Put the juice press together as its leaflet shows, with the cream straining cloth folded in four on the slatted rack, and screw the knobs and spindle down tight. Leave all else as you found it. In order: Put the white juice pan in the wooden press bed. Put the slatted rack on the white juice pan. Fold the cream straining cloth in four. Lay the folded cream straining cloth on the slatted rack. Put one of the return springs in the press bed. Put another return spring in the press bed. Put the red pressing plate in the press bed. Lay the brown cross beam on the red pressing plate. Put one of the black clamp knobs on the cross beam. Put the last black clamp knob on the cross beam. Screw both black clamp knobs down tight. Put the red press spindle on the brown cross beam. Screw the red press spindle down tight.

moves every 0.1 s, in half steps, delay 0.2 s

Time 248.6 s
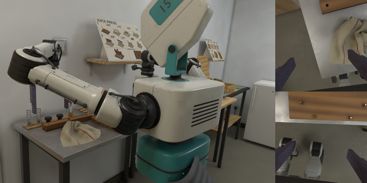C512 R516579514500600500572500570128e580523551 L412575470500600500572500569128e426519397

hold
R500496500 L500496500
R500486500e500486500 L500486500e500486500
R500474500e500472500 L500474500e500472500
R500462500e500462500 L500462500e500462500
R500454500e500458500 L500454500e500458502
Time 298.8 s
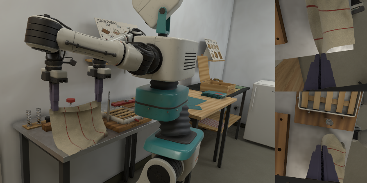C512 R454575516501600499577499437002e496487575 L415575469501600499577499437002e437496398

R445544545 L444542549
R447542543 L447540547
R456536536 L456534538
R468526528 L467524530
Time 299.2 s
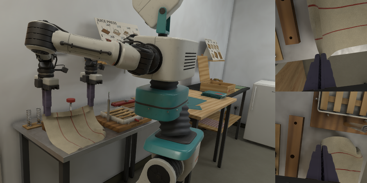C512 R440586527501600499577499437002e494498575 L402586480501600500577499437002e429500415

R482512516 L481510517502500502500
R493504503
L500498500
hold
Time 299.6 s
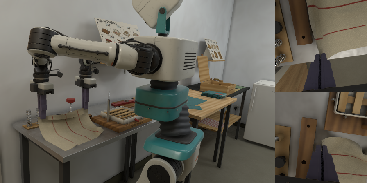C512 R434590532501600499577499437002e493502574 L396591485500600500577500436002e427502421

hold
hold
R494484501 L494486501
R487470504 L486472502
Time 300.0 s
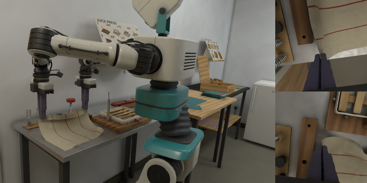C512 R434590532500600499577500437002e493502574 L396590486500600500577500436002e427502420

R485466504 L485466504
R485468504 L485466504
R488468502 L488468502
R488472502 L488472502e501482508
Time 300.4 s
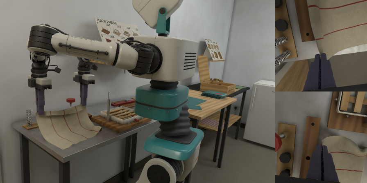C512 R431584533500600499577499437002e492499573 L393584486500600500577500437002e428500421

R492484501 L492484501
L498496502
hold
L500500500
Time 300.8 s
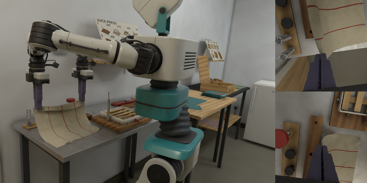C512 R430580533500600499577499437002e492498572 L391580486500600500577500436002e428498422

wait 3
R509522493500496500500 L514522486500496500500
R516544484500492500500 L530546472500492500500
R524554477500490500500 L541556466500490500500
R530556472500490500500 L546556460500490500500
